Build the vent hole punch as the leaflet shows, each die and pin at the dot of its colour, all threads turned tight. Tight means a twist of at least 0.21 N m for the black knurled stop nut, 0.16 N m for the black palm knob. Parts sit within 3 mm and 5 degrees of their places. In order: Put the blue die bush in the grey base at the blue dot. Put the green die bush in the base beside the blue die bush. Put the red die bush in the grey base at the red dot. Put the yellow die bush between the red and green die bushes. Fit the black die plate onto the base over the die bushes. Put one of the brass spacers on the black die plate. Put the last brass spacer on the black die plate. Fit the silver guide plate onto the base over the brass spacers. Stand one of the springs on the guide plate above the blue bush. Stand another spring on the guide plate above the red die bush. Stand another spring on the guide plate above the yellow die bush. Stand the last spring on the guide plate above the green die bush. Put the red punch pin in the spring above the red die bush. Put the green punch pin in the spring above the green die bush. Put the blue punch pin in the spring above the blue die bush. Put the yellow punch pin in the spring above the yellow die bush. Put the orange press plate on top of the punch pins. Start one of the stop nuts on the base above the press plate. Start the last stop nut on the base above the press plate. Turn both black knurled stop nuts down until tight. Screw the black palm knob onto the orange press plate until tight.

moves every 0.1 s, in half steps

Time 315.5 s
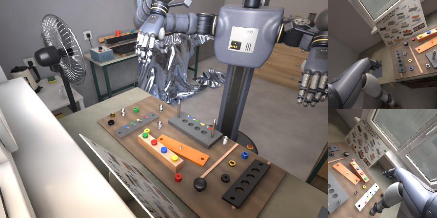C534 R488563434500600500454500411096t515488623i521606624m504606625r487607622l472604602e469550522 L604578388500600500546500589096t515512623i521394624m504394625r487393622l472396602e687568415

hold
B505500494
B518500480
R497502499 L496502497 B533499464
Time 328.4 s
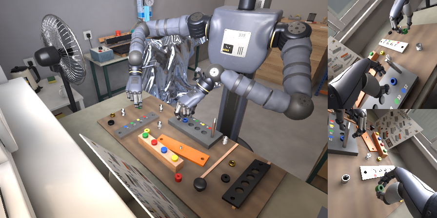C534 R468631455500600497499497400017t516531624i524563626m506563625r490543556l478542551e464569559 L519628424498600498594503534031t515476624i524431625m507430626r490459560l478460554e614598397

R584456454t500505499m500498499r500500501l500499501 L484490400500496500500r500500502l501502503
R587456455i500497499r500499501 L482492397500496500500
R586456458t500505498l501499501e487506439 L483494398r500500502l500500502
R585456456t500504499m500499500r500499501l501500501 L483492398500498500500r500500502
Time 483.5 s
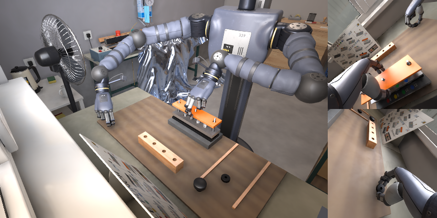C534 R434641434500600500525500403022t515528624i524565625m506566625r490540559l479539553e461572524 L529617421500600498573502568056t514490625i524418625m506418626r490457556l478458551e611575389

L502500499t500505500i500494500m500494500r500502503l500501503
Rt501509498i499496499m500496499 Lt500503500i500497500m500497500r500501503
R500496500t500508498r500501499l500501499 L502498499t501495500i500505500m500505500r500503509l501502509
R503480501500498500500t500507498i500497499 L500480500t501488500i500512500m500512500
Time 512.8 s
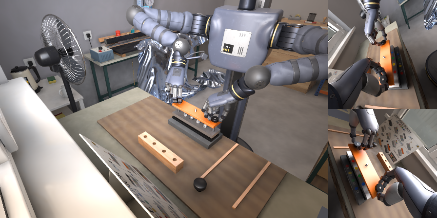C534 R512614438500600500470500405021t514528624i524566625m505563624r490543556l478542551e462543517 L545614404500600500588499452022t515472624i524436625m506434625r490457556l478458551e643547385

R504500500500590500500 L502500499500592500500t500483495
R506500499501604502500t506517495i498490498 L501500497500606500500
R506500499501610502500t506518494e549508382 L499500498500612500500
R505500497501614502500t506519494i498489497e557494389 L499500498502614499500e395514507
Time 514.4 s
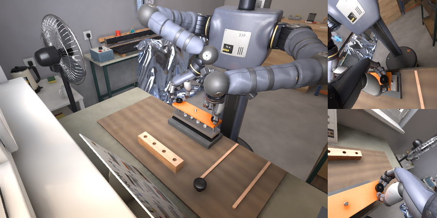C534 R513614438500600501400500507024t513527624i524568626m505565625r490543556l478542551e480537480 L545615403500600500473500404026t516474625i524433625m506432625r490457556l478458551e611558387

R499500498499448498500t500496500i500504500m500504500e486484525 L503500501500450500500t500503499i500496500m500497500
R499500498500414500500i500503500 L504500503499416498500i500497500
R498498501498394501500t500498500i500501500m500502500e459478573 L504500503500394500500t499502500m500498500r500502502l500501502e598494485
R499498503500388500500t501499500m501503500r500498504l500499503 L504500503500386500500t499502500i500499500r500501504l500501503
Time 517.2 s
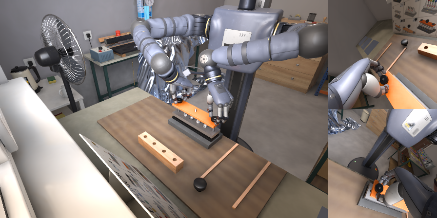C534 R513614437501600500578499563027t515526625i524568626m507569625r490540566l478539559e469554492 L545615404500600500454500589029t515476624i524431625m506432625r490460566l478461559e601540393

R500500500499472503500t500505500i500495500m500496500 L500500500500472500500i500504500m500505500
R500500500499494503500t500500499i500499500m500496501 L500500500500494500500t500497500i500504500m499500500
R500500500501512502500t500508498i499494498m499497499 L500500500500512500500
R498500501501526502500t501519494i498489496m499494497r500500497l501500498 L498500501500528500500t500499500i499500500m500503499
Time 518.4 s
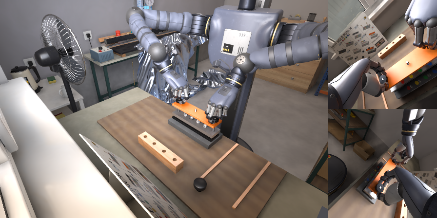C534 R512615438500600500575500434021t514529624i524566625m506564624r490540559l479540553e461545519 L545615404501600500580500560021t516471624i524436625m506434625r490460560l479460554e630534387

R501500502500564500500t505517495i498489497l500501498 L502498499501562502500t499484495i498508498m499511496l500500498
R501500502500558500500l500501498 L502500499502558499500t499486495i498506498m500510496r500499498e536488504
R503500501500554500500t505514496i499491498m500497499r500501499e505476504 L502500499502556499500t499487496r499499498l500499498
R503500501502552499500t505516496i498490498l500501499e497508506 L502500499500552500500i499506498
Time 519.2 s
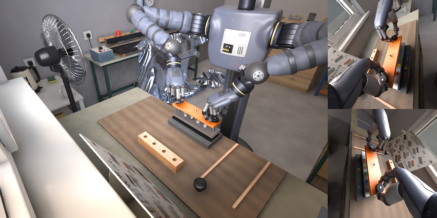C534 R512615438500600500506500400021t514529624i524567625m506565624r490542556l478542551e461542522 L545615404501600499599499485021t515472624i524436625m506434625r490458556l478458551e640532388

R504500498501554502500t506517495i498488497r500501500 L503498496503554501500e519584481
R502500499501554502500m500495498 L501500497500556500500t499481494i499508498e508580485
R502500499500564500500t506518495 L502500499500564500500t499483495i499507498m500510496e494586488
R504500498502584499500 L504500498500584500500t498484495i499506498
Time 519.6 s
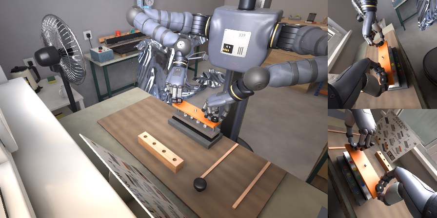C534 R512615438501600499462500407021t514529624i523566626m505564624r490543556l478542551e462543515 L545615404501600500583499444021t515472624i524437625m506434625r490457556l478458550e642549385

R504500498503602501500 L503500496500602500500t498486496i499505498m500509497
R504500498503612501500e544504380 L501500497500610500500i499504498m500509497
R504500498501614502500t506517495i499489497m501497499e553506385 L501500497500614500500t499487496
R504500498501614502500e565480394 L499500498500614500500t499486496i499505499
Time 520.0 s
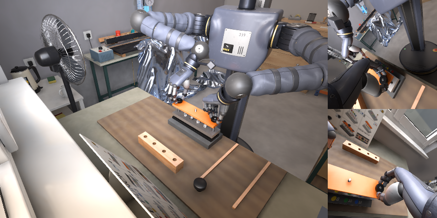C534 R513615439501600499407500462021t514529624i524566626m506564624r490543556l478542551e470544493 L546615404500600500517500401022t515472624i524436624m506434626r490457556l478458550e626558384

R504500498503606501500e568448415 L497500499500606500500t500485495m500510496
R504498495503580501500t506516495i498490497e557450441 L497498499500578500500t500483495i499506499
R502498495503550501500e538472465 L496498500499548498500
L496500502497522499500
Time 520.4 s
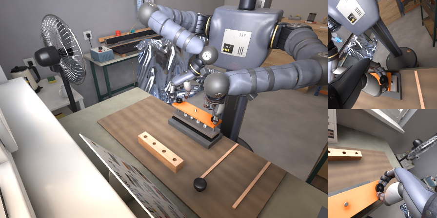C534 R513615438500600500401500511022t514529624i523566626m506565624r490543556l478542551e480536480 L545615404500600501468501405022t516472624i524437625m506435625r490457556l478458550e611558387

R500500496500506500500i499489497
R500500496500502500500t507517495
Lt498484495i499505498m499508497
Rt505511497i499493498m500497499 Lt499489497i499503499m500505498
R501498497502498499500t501503500i499498500m500499500 L500498500498498501500t500497500i500501500m500501500
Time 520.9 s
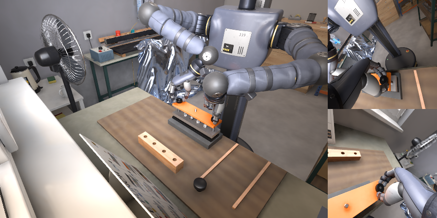C534 R513615438500600500401500513022t514529624i524566626m506565624r490543556l478542551e481536480 L545615404500600501467501406022t516473624i524437625m506435625r490457556l478458550e610558387

R500498500502492499500t500499500i500501500m500501500 L500498500498492501500t500501500i500499500m501499500
R500500500500482500500t500498500i500502500m500503500 L499500498499480498500t500502500i500498500m500498500e515494494
R500500500500462500500t500497500i500504500m500504500 L502500499499462498500t500503500i500496500m500497500
R498500501502428499500t501497500m500504500e477480539 L502500499498428501500t500503500i500496500m500496500e565494486
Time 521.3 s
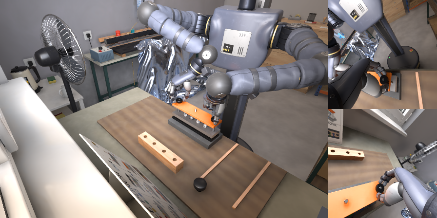C534 R513615438500600499400500498027t513526624i524569626m506568625r490543556l478542551e480535482 L545615404500600500482500402027t516475624i524434625m506432626r490457556l478458550e614558386

R499500503502400499500t500497500m500502500 L501500502498400501500t500502500
R499498503500390500500e454484585 L502500504500388500500i500497500r500501501l500501501e603488489
R499498503500390500500t500499500r500499502l500499501 L502500504500388500500r500501502l501503503
R498498501500398500500t501499500m500501500r500500504l501498505e455498600 L501500502500396500500r500502506l500501504
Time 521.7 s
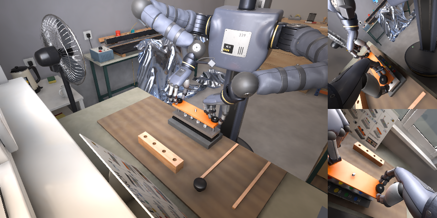C534 R513615438500600501429500429032t513523624i524571626m506570625r490543556l478542551e471531498 L546615404501600500555499416032t516477624i524430625m507429626r490457557l478459551e633555384

R498500501500406500500r500499504l500499503 L498500501500404500500t499501500i499499500r500501504l500501503e564454505
R499500498499416498500r500497504l501498505 L498500501499418503500r500502507l500500506
R499500498497428499500r500498504l500500503 L499498503499430503500r500501505e525446509
R497500499499438498500t501500500r500499504 L501500502500436500500
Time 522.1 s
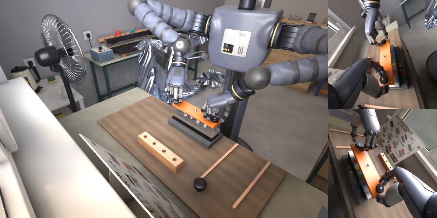C534 R513615438500600500484500401033t514523624i524571626m506571625r490540562l478540556e465532515 L545615404500600500593500464033t515478624i523429625m507429626r490460564l478461558e643545385

R497500499500442500500r500500504l500500502e501478529 L500500500500440500500r500500502e504462507
R499500498500450500500r500500502 L499500503500450500500l501500501e505488502
R501500497500458500500r500500502e515462499 L498500501501458502500e504512498
R502500499501464497500l501500501 L499500498500462500500e504524495
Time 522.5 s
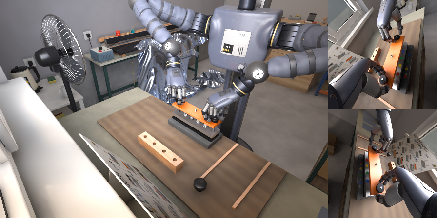C534 R513615438500600500522500402033t515523624i524571626m506571625r490540565l478540558e466526518 L545615405500600500600500500034t515478624i523429625m507429626r490460566l479461559e644542386

R500498500500466500500 L499500498500464500500e502528495
R497500499500466500500e521466484 L500500500500464500500e497530495
R497500499500466500500l500499501 L500500500500464500500
R500500496500460500500e469560518 L500500500500460500500
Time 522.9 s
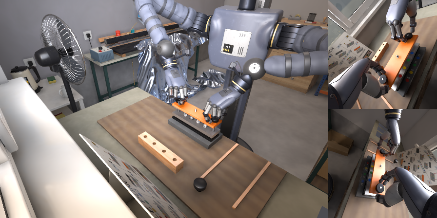C534 R512615438500600500545500411033t515523624i524571626m506571625r490540566l479540559e470520516 L545615404500600500596500527034t515478624i523429625m507429626r490460566l479461559e643547385

R502500499500450500500e451604528 L498498501500452500500
R497502504500444500500e459608521 L495500503500446500500
R496500502500442500500e472598508 L496500500500442500500
R502500499500428500500 L500502500500428500500
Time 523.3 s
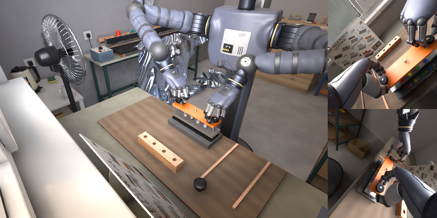C534 R512615438500600501575501434033t515523624i524571626m506571625r490540566l478539560e461541520 L545615404500600500580500561034t515478624i523429625m507429626r490460566l479461559e636548385

R504500498500406500500 L499500498500406500500
R503500496499390498500 L499500498502392499500
R501500497499386498500 L497500499501388497500e388506518
R502500499500386500500 L497502499501386497500e389472529
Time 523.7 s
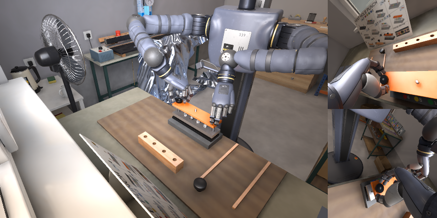C534 R513615437500600500600500502033t515523624i524571626m506571625r490540566l478539560e463552506 L545615404500600501518499598034t515478624i523429625m507429626r490460566l479461559e616551386

R503500501500386500500i500497499 L500500500499386498500m500502499e393436542
R503500501501404502500t500504500i500493499m500496500 L502496499499404498500t500495500i500504500m500506499e419436540
R501500502499434503500 L502496499499434498500e449454531
R500500500499466503500t500504500 L500498500500466500500i500504500
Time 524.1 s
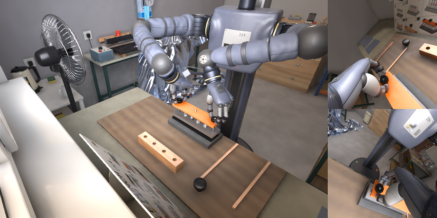C534 R513614437501600500576499565027t515525624i524567625m506568625r490540566l478539560e470553490 L545615404500600500452500588027t515475624i523432625m507433625r490460566l479461559e600540393

Rt500504500i500501500m500496500 L500500500500490500500t500499500i500504500m500499500
R500500500501508502500t500501500i500499500m500501501 L500500500500510500500t501496499i500501499m500502499
R498500501501524502500t501512497i499493498m500496498r500500498l501501498 L498500501500524500500t501488497i500504499m499506498r500500497l500500498
R498500501500552500500t502521493i498487496m500492496r500500497e479498538 L501500502500552500500t502481495i499507498m499510497e526482493
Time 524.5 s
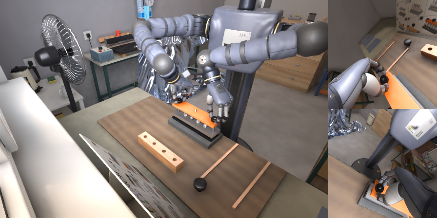C534 R513615437500600500578500563025t515527624i524567625m506566625r490540566l479539559e470553491 L545615404500600500455500589024t515473624i523434625m506433625r490460565l479461559e600539393

R498500501500586500500t502519494i498489497m500492497l501500497 L501500502500584500500t502480494i499509498m499511496r500500497l501500497
R498500501500606500500t503519494i498488497m500493498r500500497l501500497e462494587 L501500502500606500500t501480494r500500497
R498500501500612500500t503520494i498487497m499492498r500500497 L501500502500612500500r500500497l501499498
R498500501498612501500t504522493i498486496m499491497r500500497l500500498e473476595 L501500502500612500500t501479493i499509497m500511496r500500497l500500498
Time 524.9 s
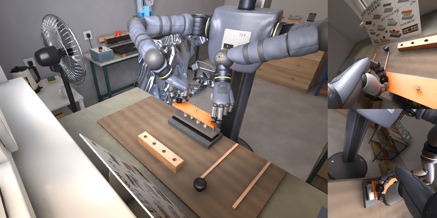C534 R513615438500600501600500497021t514529624i524566625m506564624r490540562l479540556e463552507 L545615404500600500524500597021t516471624i523435625m505434625r490460562l479460556e614535390

R498500501498608501500t505524491i498485495m499490496r500500497l500500498 L501500502500608500500t501478493i499510497m500512496r500500497l500500498
R498500501500596500500t504516495i498489497m500495498l500500498e494452562 L501500502500596500500t501476492i498511497m500513496l500500498
R498500501499578498500t504517495m500494498r500501497l500501498 L501500502501578502500r500499497l500499498
R498500501500564500500t504515496i498490497m500495499l500501498e507446521 L501500502503564501500t500478492i498510497l500499498
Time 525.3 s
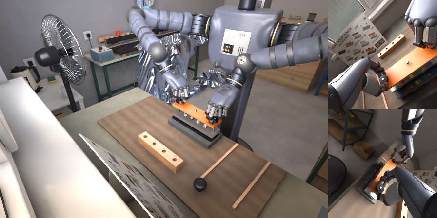C534 R512615438500600501575501434021t515528624i524566625m506564624r490540559l479540553e461543520 L545615404500600500581500559021t516471624i523435625m505435625r490460559l479460553e633535387

R499500503500560500500t503513497i499491497m500497499r500501498l500501498 L501500502502558499500t500480493i499510497m501512495l500499498
R501500502500556500500t503512497r500501498e511454503 L501502502500556500500t499482495i499509498m501511496r499499499
R502500504500554500500l500501499e503488505 L503502501500554500500t499483495i499508498m501510496l500499499
R501500502500552500500i498492498r500501499e493522508 L503500501502552499500t500484495i499507498m500509496r500499499
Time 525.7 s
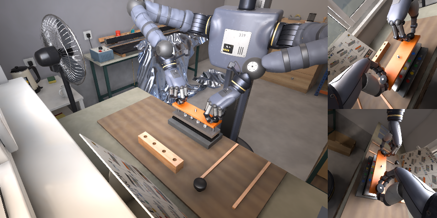C534 R513615438500600500542500409022t514528624i524565625m506564624r490541557l478541551e462535522 L545615404500600500598500522021t515471624i523435625m506434625r490459557l478459552e639534388

R499500503500552500500t504515496i498491498m500495499r499501499 L503502501502552499500t500485496m500509497r500499499
R501500502500554500500t504517495i498489497m500494498r499502499 L503500501500552500500t500487496i499506498r500498499e506508499
R501500502500556500500t504518494i498487496m500493497 L502500499500552500500e514546488
R500500500500556500500t504517495m500493497 L502502499500554500500e518576482
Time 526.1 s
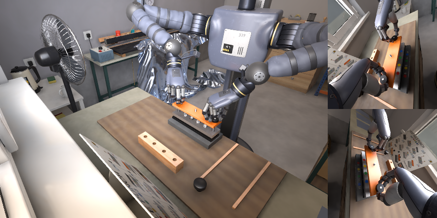C534 R512615438500600500505500400021t515529624i524566625m506565625r490543556l478542551e461540521 L545615404501600500599499484022t514472624i524435625m506434625r490457556l478458551e641536387

R500500500501556502500 L503500501500556500500e514582484
R501500502501560502500i498488496m500494498 L503500501500560500500t501484495i499506498m500510496e498582488
R503500501502576499500t503514496i498489497m500496499 L502502499500576500500e477582490
R503500501502594499500 L502502499500594500500t501483495i499507498
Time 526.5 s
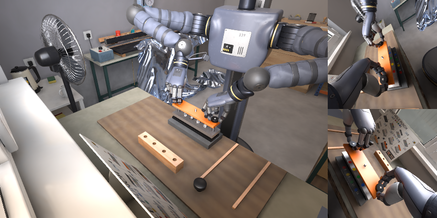C534 R513615438500600500459500409021t515529624i524566625m506564624r490543556l478542551e463541511 L545615404501600500581499442022t514472624i524435625m506434625r490457556l478458551e641553384

R503500501500606500500t503516495m500495498 L502500499500606500500t501482495m499511496
R503500501501610502500t503517495i498488497m500494498e547516390 L502500499500612500500t501481494i499508498
R503500501503612501500e553504398 L502500499500614500500e399510505
R503500501503612501500e562468411 L502500499500614500500
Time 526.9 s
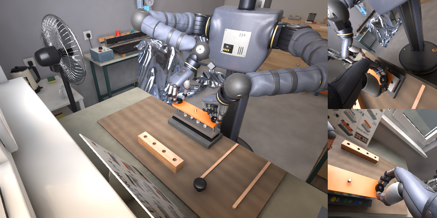C534 R513615439500600500407500464021t515528624i524566626m506564624r490543556l478542551e472543489 L545615404500600500515500401021t514472624i524436625m506434625r490457556l478458551e623559385

R502500499501590502500e558454434 L500500500500590500500t501482495e416490516
R501500497500560500500 L498500501499558498500
R501500497500532500500t503516495m500495498e516494483 L498500501497530499500
Rt504515496i498489497 Lt501482495i499506498
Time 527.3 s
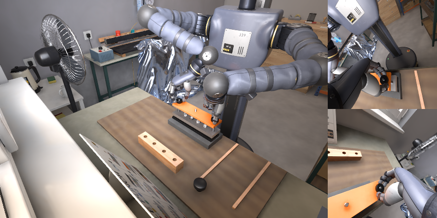C534 R513615438499600500401499511021t514528624i524566626m506564625r490543556l478542551e480538480 L545615404500600500468500405021t515472624i524436625m505435625r490457556l478458551e610558387

Rt504513497i498490497m500496499 L500500500500502500500t500483495m501509497
Rt504510497i498492497m501498499
Rt503510498i498492498 Lt499486496i499505499m500507497
R500500500t501504499i500497499m500499499 L502500499500498500500t500494499i499502500m499503499
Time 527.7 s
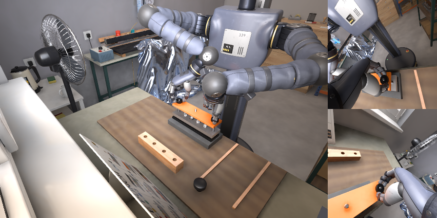C534 R513615438499600500401499512022t514528624i524566625m506565625r490543556l478542551e481537480 L545615404500600501467501406022t516472624i524436625m507435625r490457556l478458551e610558387

R501500502501496497500t500500499i501500500m499500500 L504500498498496501500t500501500i500499500m499500500
R501500502499486498500t500499500i500502500m499502500 L502500499500486500500t500502500i500498500m500499500
R501500502500472500500t500497500i500503500m500503500 L502500499500472500500t500503500i500497500m500497500e523492492
R501500502500442500500t500496500i500504500m500504500 L503502501500442500500t501504500i500496500m500496500
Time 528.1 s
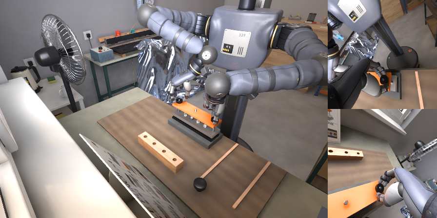C534 R513615438500600500400500502026t514526624i524568626m505566624r490543556l478542551e479537482 L545615404500600500477501403026t515475624i524434625m506433625r490457556l478458551e613558387

R498500501500410500500i500503500e468480555 L503500501498410501500i500497500
R498500501500392500500i500503500m500502500r500499502l500499501 L502500504500390500500
R499498503500388500500m500502501r501496503l500500503e450486596 L502498504500386500500t500501500i500499500r500502502l500502502e602484492
R499498503500394500500t501500501i499500500m501502501r500499505l500499503 L499498503500394500500t499500500i500499500r500501504l500501503
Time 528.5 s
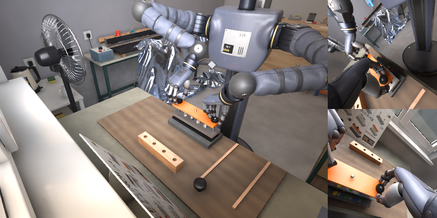C534 R513615438500600501424500435033t514523624i524572626m506570625r490542557l478541552e471533496 L546615404501600500548499412032t516478624i524431625m506430626r490457556l478459551e632556384

R498500501500402500500r500499503l501498505e460500597 L499498503501402502500i500499500m501499500r500503505l501502506e572460503
R497500499499412498500r500501505l501499503 L499500503499412503500i500499500r500501506
R497498499499426498500r500499505l500500503e481498571 L500498500499424503500r500500504l500500503e531448508
R497500499499436498500r500499505l500500502 L499498503500434500500r500499503l500500502
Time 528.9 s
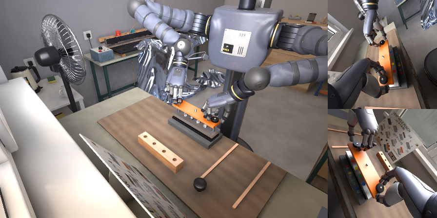C534 R513615439500600501479501402033t515523625i523571626m506571625r490541563l478540557e464533514 L546615404500600499591499459034t515478624i524429625m506429626r490459563l479460557e643547385

R499500498499438498500r500500502 L499500503502438499500r500500502l500500502
R499502498499444498500r500500501l501500501e503478523 L499500503502444499500r500500502
R499500498500452500500l501500501e513462504 L498500501500452500500e503496501
R502500499500458500500e519454493 L499500498498458501500r500501501
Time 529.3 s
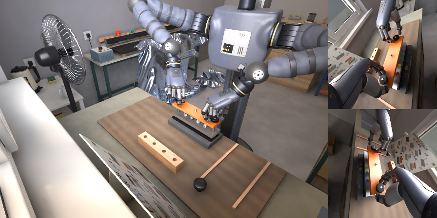C534 R512615438500600501520501402033t515523625i523571626m506571625r490540566l479540558e465529519 L545615405501600500600499499034t515478624i524429625m507429626r490459565l478460559e643541386

R501498497500460500500 L501500497500458500500r500501501
R499498498500460500500l500499501e512476492 L500498500500458500500
R497500499500460500500e489522506 L498500501500458500500
R499500498500454500500e469570518 L496500502500454500500
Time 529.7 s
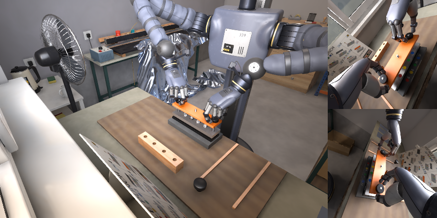C534 R513615438500600501547501412033t515523625i523571626m506571625r490540566l479539559e467525518 L546615404501600500596499529034t515478624i524429625m507429626r490460566l478460559e642543386

R500500500500448500500e465594518 L496500500500448500500
R501502502500444500500e472594510 L497500499500446500500
R500500500499440498500e481586499 L500500500500442500500
R500500500500422500500 L500500500500422500500
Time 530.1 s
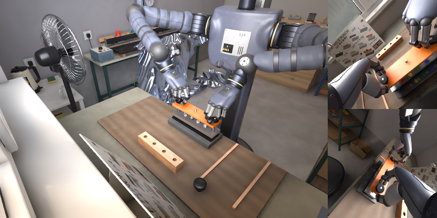C534 R513615438500600501578500437033t515523625i523571626m506571625r490540566l479539560e461544520 L545615404500600500577500563034t515478624i524429625m507429626r490460566l478460559e634544385

R500500500500400500500 L497500499500400500500
R501500497499388498500 L497500499500390500500e391510512
R503502496499386498500 L499502498499388498500e389506521
R504500498500386500500 L499502498499386498500e394488530
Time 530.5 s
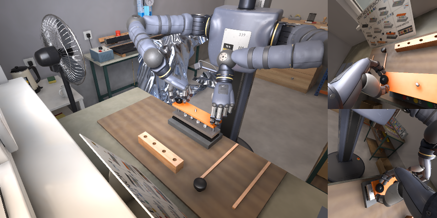C534 R513615437501600500600499509033t515523625i523571626m506571625r490540566l479539560e464552504 L545615404500600500512500599034t515478624i524429625m507429626r490460566l478460559e614546387

R505500502501388502500t500504500i500496500m500496500 L500500500501388497500t500497500i500502500m500504500e405462538
R503498501499414503500t500506500i500495500m500495500 L500496500499414498500t500495500i500504500m500506500e431452536
R501502502499444503500i500494500m500495500 L500498500499444498500t500495500e457460529
R498500501501474502500t500503499i500499499m500499499 L501500502500474500500t500495500i500504500m500505499
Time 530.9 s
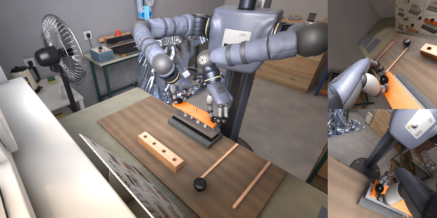C534 R513615438501600500575500566026t515526625i523567626m506567625r490540566l479539560e470553490 L545615404500600500451500587026t515474624i524432625m507433626r490460566l478460559e599538394

R500500500501496502500t501511497i500495498m500496498r500500499l500501499 L500500500500496500500t500501500i500504500m500501499
R500500500501514502500t502521493i499491497m499492496r500500497l501500497 L500500500500514500500t501491497i499503499m499507497r500500499
R500500500500530500500t502526491i499487497m499489496 L501500502500530500500t502480494i499508498m499511496r500500497l501500498
R499500503500562500500t503526491i498486496m499489496r500500497l501501497 L501500502500562500500t503473491i498510497m499514495
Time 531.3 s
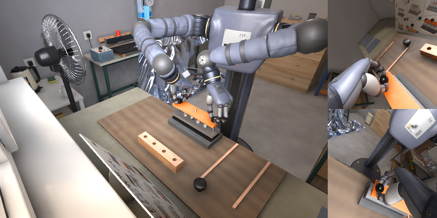C534 R513615437500600500580500560021t514529624i524567625m506564624r490540563l479539557e470554491 L545615404500600500457500590023t516473624i523435625m506434625r490460565l478460559e599537394

R499500503498594501500t503519494i498490497m500493498r500500497l501501497e464494575 L501498502502592499500t501477492i499509497m500512495r500500497l501500497
R499500503498610501500t504517495m500495498 L502498504502610499500t500481494i499507498m500510496r500500497
R499500503500614500500t505519494m500494498r500500497l500500498e468482598 L504498503501614502500t499480494m500511496l501500498
R499500503500614500500t505520493r500500497l500500498 L503498501501614502500t499479493i499509497r500500497l500500498
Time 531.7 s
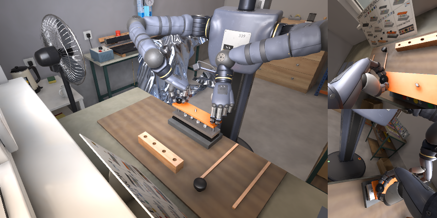C534 R513615438500600500600500490021t513529624i523566625m505564624r490540560l479540554e462552509 L545615404501600500530499595022t517471624i524435625m506434625r490460561l479460556e615534390

R499500503500612500500i499490497l500500498e485458580 L503500501501610502500l500500498e606500483
R499500503500594500500t505519494r500501498l500501498 L503498501501594502500t498481494i499508498r500500497l500500498
R501500502498574501500r500501498e503448532 L503498501501574502500
R501500502498564501500 L503500501501562502500t498483495i498507498m500511496r500499498l500499498
